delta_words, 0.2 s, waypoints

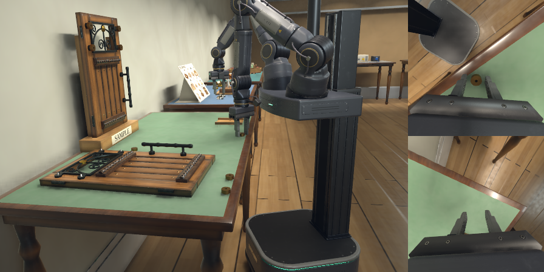R 81 253 1913, 1 100 0, 95 0 32, 42. L 154 370 1392, 0 100 0, -80 0 -60, 42. Base. Camera 385, -1 26 97, 100 4 0

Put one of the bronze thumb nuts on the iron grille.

R right 0 L left 1 tipaway 0 close 7 B500500500
